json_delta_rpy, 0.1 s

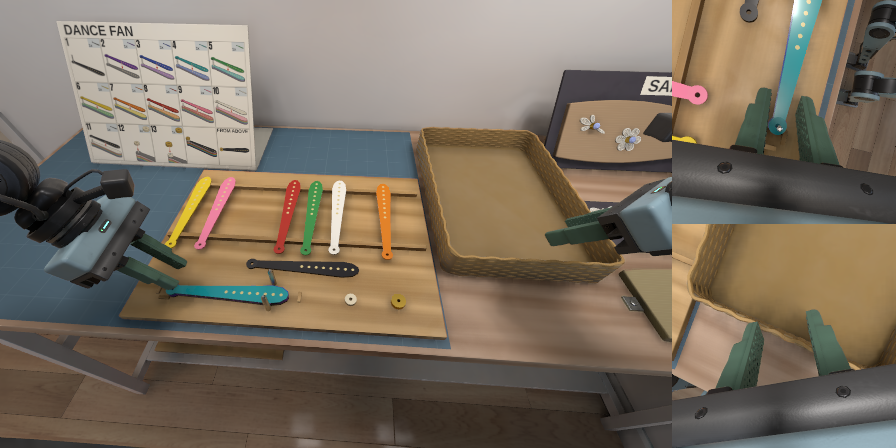R 489 -310 121, 42 29 -86, 56 -83 -1, 39. L 418 258 72, 3 -51 -86, -100 -4 -1, 24. Base. Camera 214 5 433, 65 4 -76, 6 -100 0

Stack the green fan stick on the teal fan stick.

{"left": {"position": {"x": 4.4, "y": -8.7, "z": 1.1}, "rotation": {"roll": 0.0, "pitch": 0.0, "yaw": 4.1}}}
